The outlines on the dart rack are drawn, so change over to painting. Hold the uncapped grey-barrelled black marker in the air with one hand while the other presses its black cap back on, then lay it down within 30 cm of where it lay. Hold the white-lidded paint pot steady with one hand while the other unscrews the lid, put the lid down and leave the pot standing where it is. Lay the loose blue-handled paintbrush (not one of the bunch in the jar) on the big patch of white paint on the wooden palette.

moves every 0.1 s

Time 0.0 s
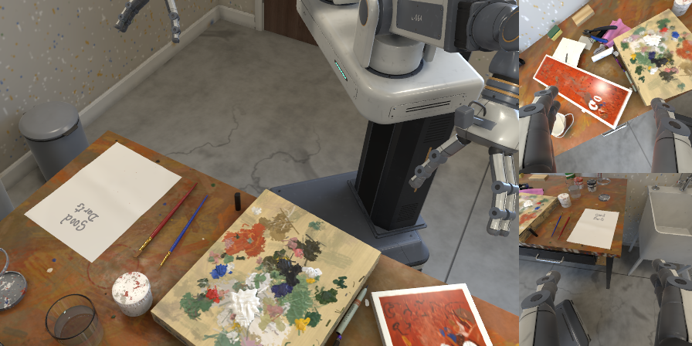C547 R427656512473566430406498534126t500425646i512574647m488574647e469618558 L566633359467581451453531583126t500575645i512426647m488426647e584594412

R500499501 L500499501
R500501501 L500500501
R500505501e500506500 L500505501e500506500
R501511500e500512500 L500511500e500512500
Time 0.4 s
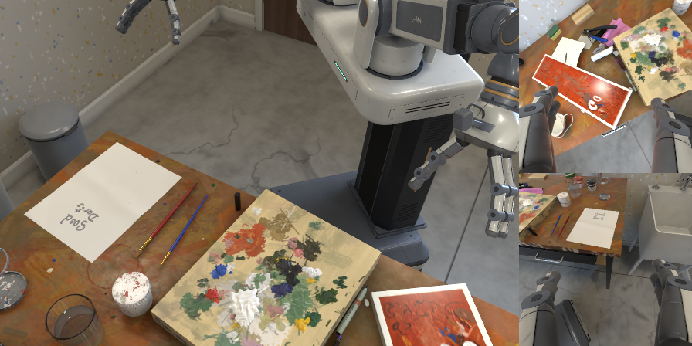C547 R427657512473566430406498534126t500425646i512574647m488574647e469619558 L566635359467581451453531583126t500575645i512426647m488426647e583595412

R501517500e500518500 L500516500e500518500
R500521500e500522500 L501521501e500522500
R500525501e500525500 L501525501e500526501
R500526501e500526500 L500526501e500526501
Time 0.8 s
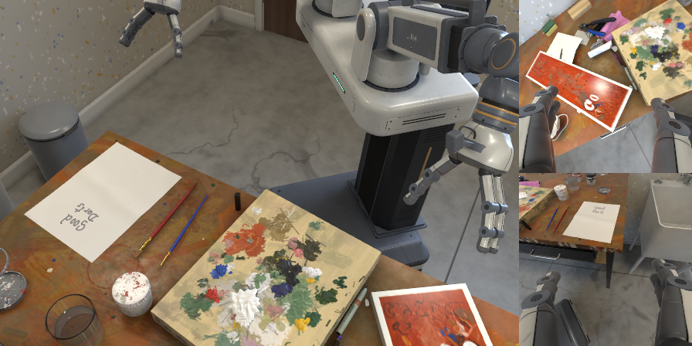C547 R427668512473566430406498534126t500425646i512574647m488574647e469628558 L566645359467581451453531583126t500575645i512426647m488426647e584604412

R500524501e500524500 L500523501e500524500
R500519501e500520500 L500519501e500520500
R500517501e500518500 L500517500e500518500
R500519500e500521500 L500520500e500521500
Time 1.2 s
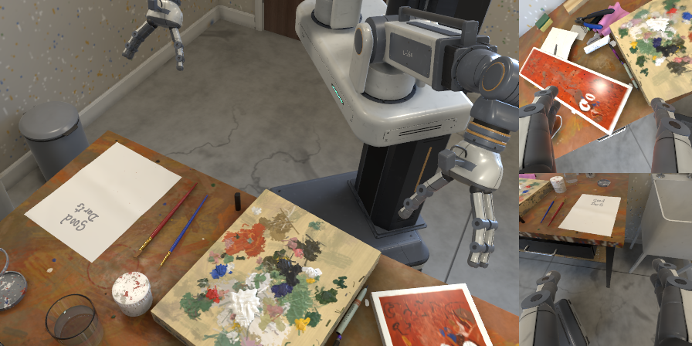C547 R427676512473566430406498534126t500425646i512574647m488574647e469637558 L566653359467581451453531583126t500575645i512426647m488426647e583613412

R501521500e500522500 L500521501e500522500
R501518501e501519500 L501518501e500519500
R500517501e500518500 L501517501e500518500
R500517501e500518500 L500517501e500518500
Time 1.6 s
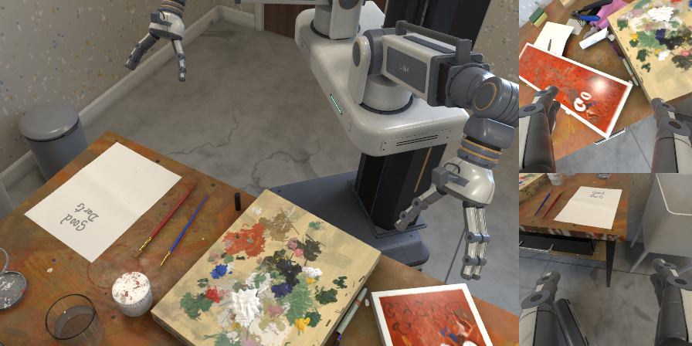C547 R427684512473566430406498534126t500425646i512574647m488574647e469646558 L566661359467581451453531583126t500575645i512426647m488426647e584622412

R500515500e500517500 L500515500e500516500
R500518500e500519500 L500517500e500519499
R500520500e500521500 L500519501e500521500
R500521501e500522500 L500521501e500522500
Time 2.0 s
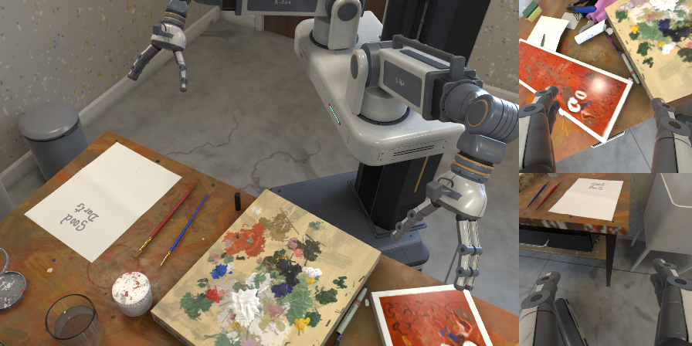C547 R427694512473566430406498534126t500425646i512574647m488574647e469654558 L566671359467581451453531583126t500575645i512426647m488426647e583630412

R501519501e500520500 L501519501e500520500
R501517501e500518500 L501516500e500518500
R500512501e500515500 L500512500e500515499
R500506500 L500506501
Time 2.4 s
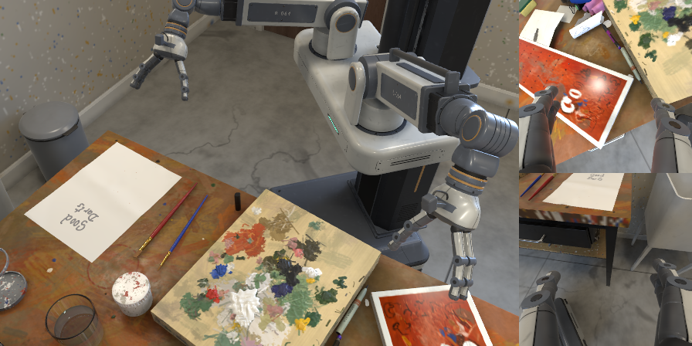C547 R427701512473566430406498534126t500425646i512574647m488574647e469662558 L566678359467581451453531583126t500575645i512426647m488426647e584638411

L500501501
hold
R500500501
hold
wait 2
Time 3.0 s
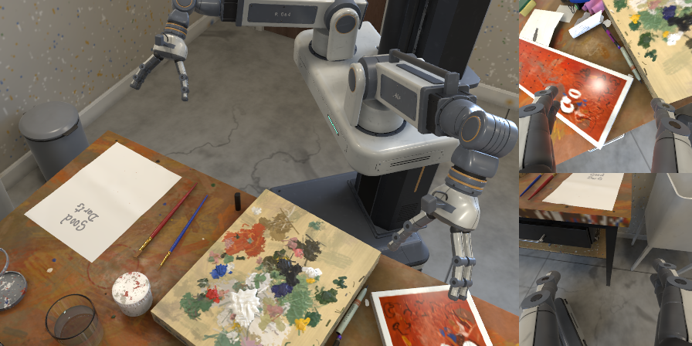C547 R427700512473566430406498534126t500425646i512574647m488574647e469663558 L566678359467581451453531583126t500575645i512426647m488426647e583639411

hold
hold
hold
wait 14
R503497495499498500500t500508500i500492500m500492500 L499499500500499500500t500492500i500509500m500509500
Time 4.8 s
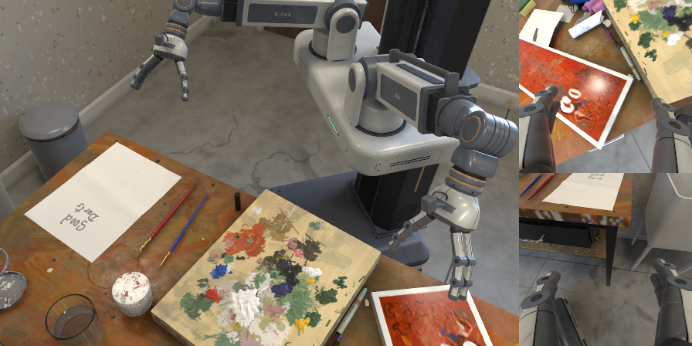C547 R427700512473566430406498534126t500425646i512573647m488573647e469663558 L566678359467581451453531583126t500575645i512426647m488426647e583639411

R507493490498496499500t500512500i500488500m500488500 L499500499501498501500t500488500i500512500m500512500
R510490485497495499500t500511500i500489500m500489500 L498501499502498501500t500489500i500511500m500511500
R511488482496494499500t500509499i500490499m500490499 L498501499502498501500t500491500i500511500m500511500
R513487478495492499500t500507500i500489500m500489500 L497501499502497501500t500493500i500511500m500511500
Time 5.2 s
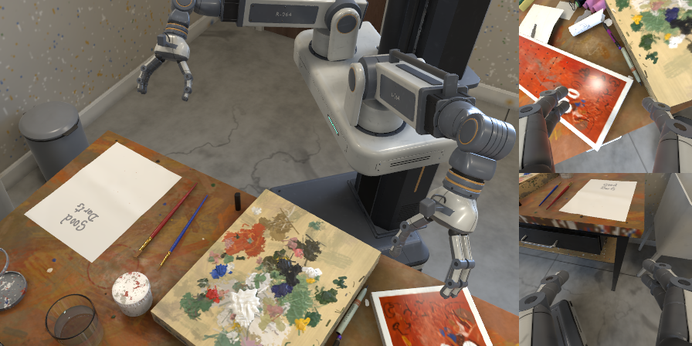C547 R432696504480563425403500526102t500439646i512559647m488559647e469661555 L565678358468582452450528582103t500561646i512441647m488441647e583639410

R514486476495491499500t500506500i500489500m500489500 L497501499502497501500t500494500i500511500m500511500
R515485475495490499500t500506500i500488500m500488500 L497501498502497501500t500494500i500511500m500511500
R515485475495490499500t500507499i500489497m500489497 L497502498502496501500t500494499i500511497m500511497
R515485475494491498500t500507500i500489493m500489493 L497502498503496501500t500493499i500511493m500511493
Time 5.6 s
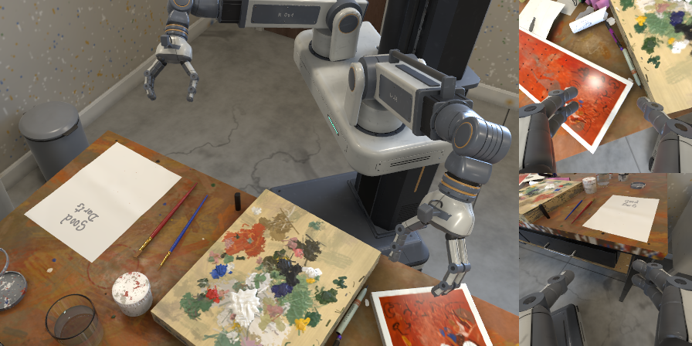C547 R438690493492558419401503512080t500447645i512544645m488544645e468659549 L564680357469583453445525580081t500553646i512456645m488456645e581639409

R516485474494491498500t500508500i500488487m500488487 L496502498503496501500t500492499i500512487m500512487
R515485474494491499500t500508498i500488487m500488487 L496502497503495501500t500491498i500512487m500512487
R515486474494490499500t500509494i500489490m500489490 L495502497503495501500t500491494i500511490m500511490
R516488474494490498500t500509491i500497496m500497496 L495502497504495502500t500491491i500511495m500511495
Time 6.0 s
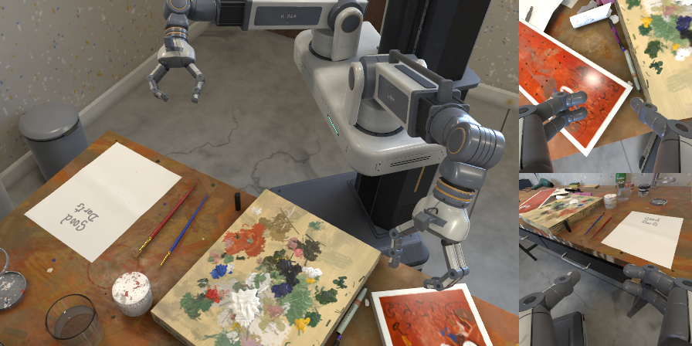C547 R445684481505551414400505498055t500458642i512529631m488529631e466657542 L562681356471585455439520577055t500542642i512470631m488470631e579639407

R516490473495490498500t500511487i500498498m500498498 L495503497504495502500t500489488i500510499m500510499
R517492473495490498500t500511489i500497500m500497500 L495503496504494502500t500489490i500511500m500511500
R516493473494490499500t500509493 L495503496504494501500t500491493i500505500m500505500
R516494472494490499500t500504501i500498500m500498500 L495503497504494501500t500493497i500504500m500504500
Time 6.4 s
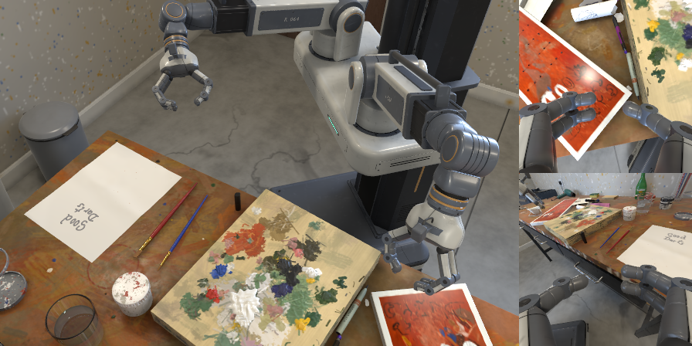C547 R452681468518544412402507483039t500470630i512527631m488527631e464657533 L560683354473587458432514572032t500530630i512480631m488480631e576639403

R517496471494490498500t500502503i500494498m500494498 L494503497503495502500t500494499i500502500m500502500
R517499472494490498500t500499499i500499500m500499500 L495502497503495502500t500495500
R517501472494490498500t500502497 L496502498503495501500t500493500
R516502472494490498500 L496502498503496501500t500494500
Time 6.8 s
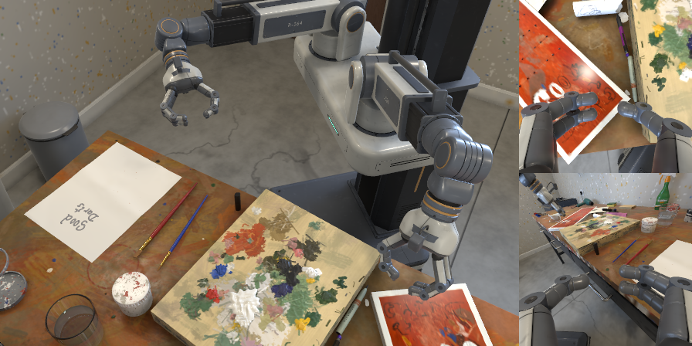C547 R459681455533536412406507468036t500471630i512525631m488525631e462661522 L557685353474588461427509568023t500523630i512482631m488482631e574640401

R516503472494490499500t500502499 L496502498503496502500t500495500
R516505472494490499500i500501500m500501500 L496501498503496502500t500498499i500503499m500503499
R517507472494490498500 L497501498503496501500t500498500i500500499m500500499
R516508473494490498500 L497501499502497501500t500499500i500499500m500499500
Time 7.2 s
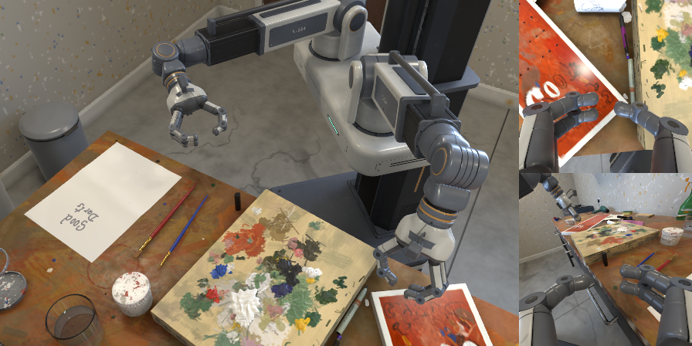C547 R466684443546527416412506453036t500473629i512526631m488526631e459667510 L556686352475590463423504564019t500519629i512483630m488483630e572640398

R516508473494490499500 L498500499502498501500i500499500m500499500
R516509473495490499500 L498500499502498501500
R516509473495491498500 L498500499501498500500
R515508475495492498500 L498500500501498500500
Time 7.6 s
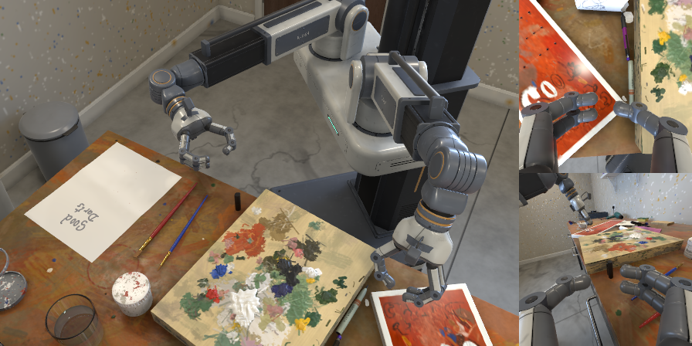C547 R473688431558520421419503441036t500473629i512526631m488526631e457674496 L555687351475590465421502561019t500519629i512483630m488483630e571640396

R513507477495492499500 L499500500501498501500
R511506481496493499500 L499500500
R509504485497495499500 L499500500501499500500
R507502490498496500500 L499499500501498500500
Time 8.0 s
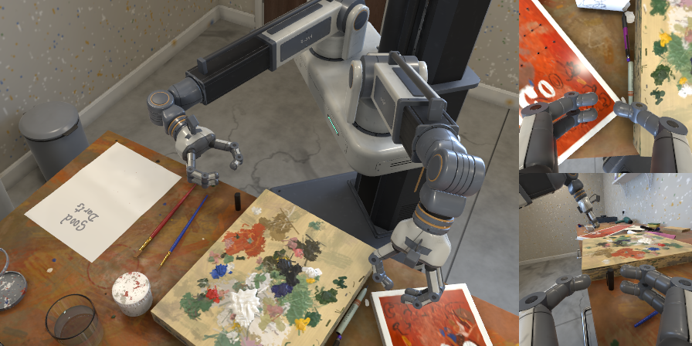C547 R477691423566515426425501433036t500473629i512526631m488526631e456679485 L554687351475591466420501560019t500519629i512483630m488483630e570640395

R505501493498497500500
L500499501
R501500500
R500499501
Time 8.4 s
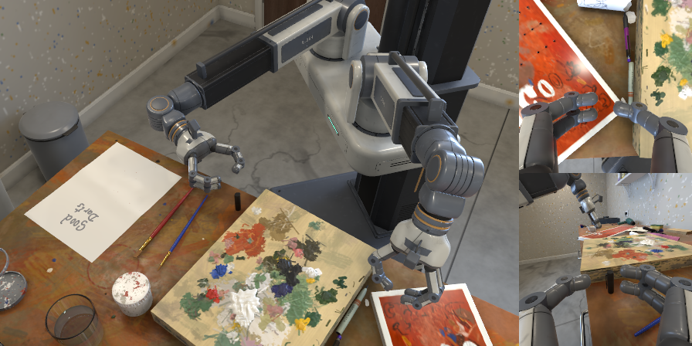C547 R478691421567514427427500432036t500473629i512526631m488526631e456680482 L554687350475591466419500559019t500519629i512483630m488483630e570640395

hold
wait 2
R500498502 L500497502
R500497502
hold
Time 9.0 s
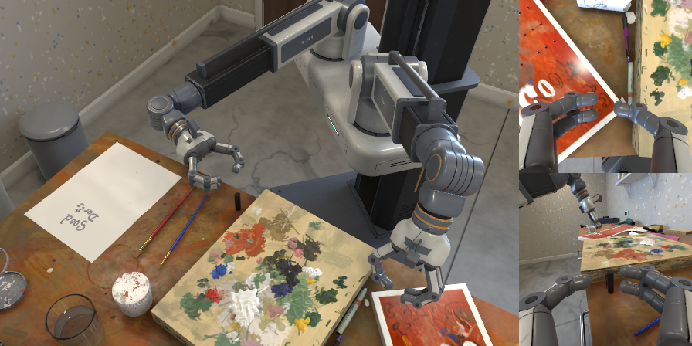C547 R478691421567514427427500432036t500473629i512526631m488526631e456680483 L554687351475591466419500559019t500519629i512483630m488483630e570640395

L501498501
hold
hold
R502507496t500502500i500499500m500499500 L500502503506500496500
R504515491t500507498i500494498m500494498 L500506504512500492500
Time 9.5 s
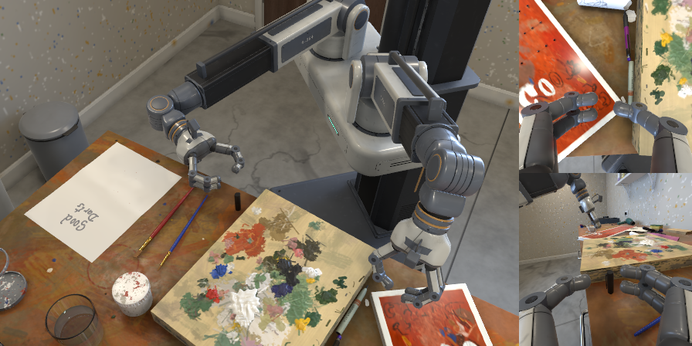C547 R478692421567514427427500432036t500473629i512526631m488526631e456681482 L554687351477592469419500559019t500519629i512483630m488483630e569640394

R506516489t500502499i500498499m500498499 L500510504517500489500
R506512490t500507497i500494498m500494498 L500513506519500486500
R506507491t500500501i500499501m500499501 L500514506518500487500
R507504493t500502500i500497500m500497500 L499515505514500490500
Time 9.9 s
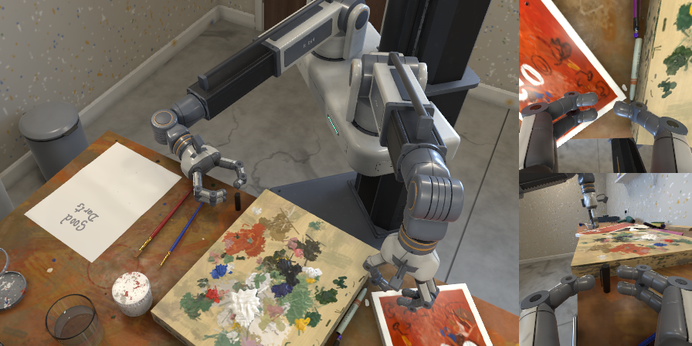C547 R480698416567514427427500432025t500479627i512521629m488521629e458686478 L555693354495600493419500559019t500519629i512483630m488483630e561640382

R508502494t500498502i500501501m500501501 L500516503508500495500
R507501495 L500514502
L501508501
R501499500
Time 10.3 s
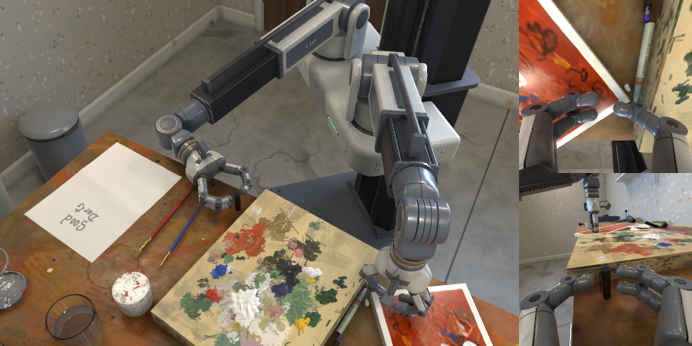C547 R483699413567514427427500432027t500477629i512522630m488522630e460687475 L555700354500600500419500559019t500519629i512483630m488483630e558645378

hold
hold
R501499500t500505500i500496500m500496500 L500498502
R502499500
R502499500t500505500i500496500m500496500 L499498502
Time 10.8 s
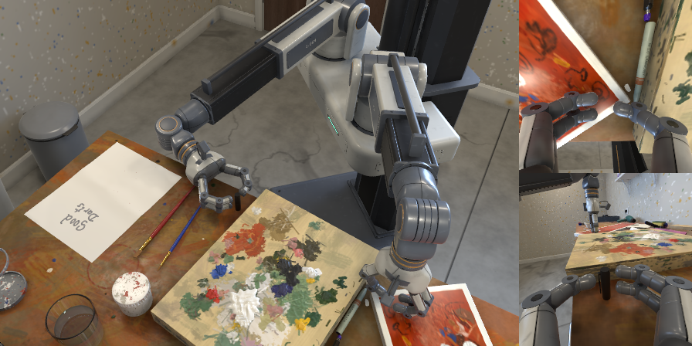C547 R483699413567514427427500432022t500480629i512519630m488519630e460687475 L555700354500600500419500559019t500519629i512483630m488483630e558645379

Rt500503500i500496500m500496500
Rt500502500i500496500m500496500 L500499502
Rt500502500i500496500m500496500 L500499502
Rt500503500i500496500m500496500
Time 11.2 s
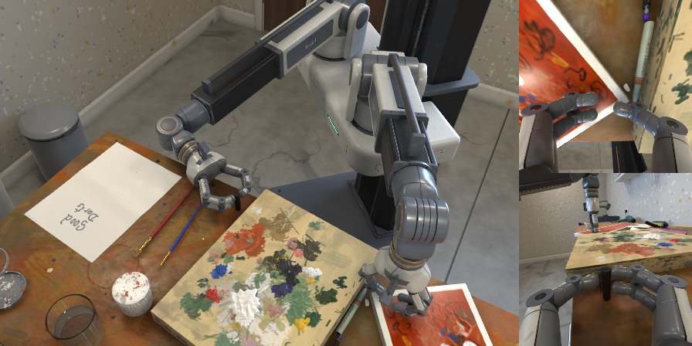C547 R483699413567514427427500432014t500484629i512515630m488515630e460687475 L554700355500600500419500559019t500519629i512483630m488483630e558645379

Rt500503500i500496500m500496500 L499498502
Rt500499500i500495500m500496500 L499498503
R500495502t500500499i500499500m500500499
R500482503t500502498i500499499m500499499
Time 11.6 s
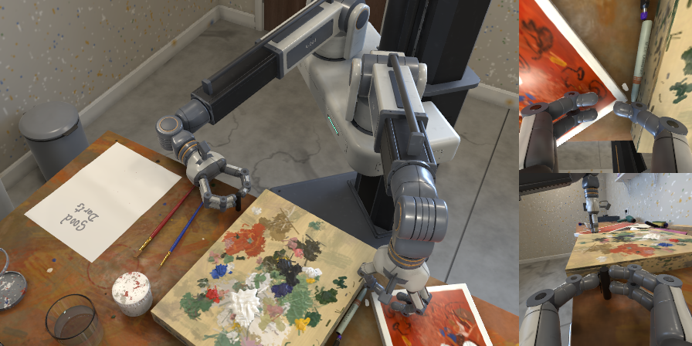C547 R483699413567514427427500432012t500483630i512512631m488512630e460687475 L554700355500600500419500559019t500519629i512483630m488483630e558645379

R500468503499500501500t500506497i500499498m500499499 L500498502
R505462502493499506500i500497498m500497499
R512463501486498512500t500505498i500496498m500496499 L499499504
R520470499479497517500 L495499510
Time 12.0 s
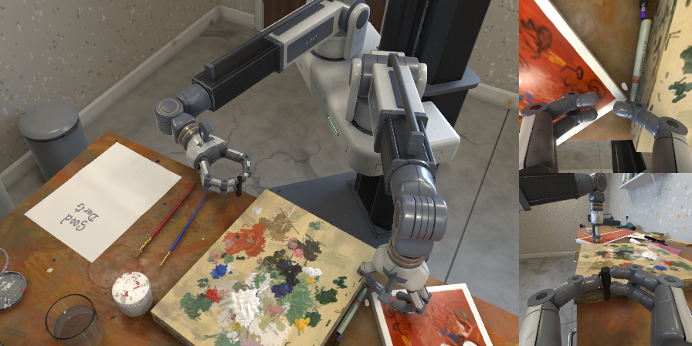C547 R485685413567513427428487432010t500486629i512513630m488513630e463675476 L554700356500600500419500559019t500519629i512483630m488483630e558645380

R525477498474496521500m500496498 L492498516
R526482498472496522500i500495498m500496498 L489498519
R526483498472496523500 L488499521t500502501
R526486498472496523500 L488499521
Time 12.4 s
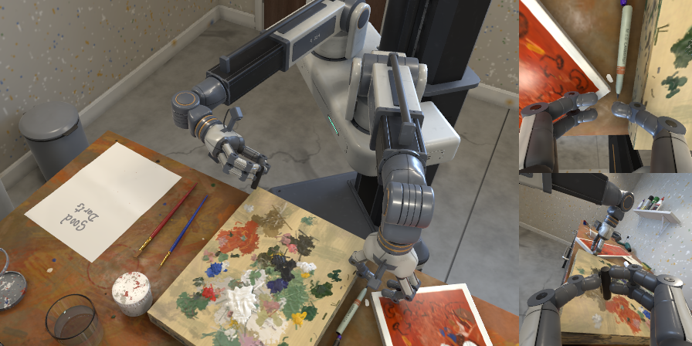C547 R496676411568508427445440442009t500486629i512512630m488512631e472671475 L550700363500600500419500559016t500516628i512483630m488483630e555645387

R526489497473496523500 L488499521t500504502
R526492497473496522500 L488499521
R526495497472496522500 L488500521t500505502
R525498497472496523500 L488500520
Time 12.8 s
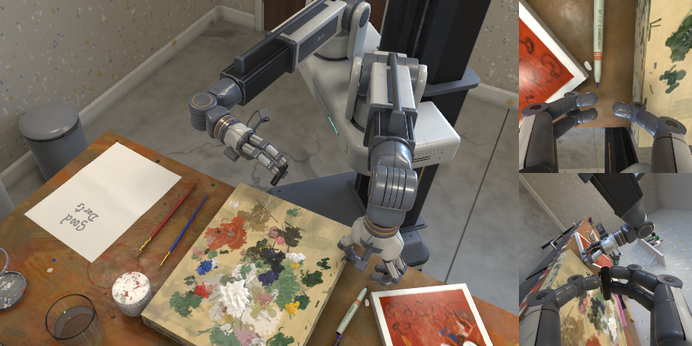C547 R508673409570503429474408471009t500486629i512512630m488512631e480671473 L546699371500600500419500559017t500517629i512483630m488483630e552646394

R525501497473496523500 L488500520t500505502
R525503498473496523500 L489499519
R526505498473496522500 L490499517
R523504498476497520500 L494499511
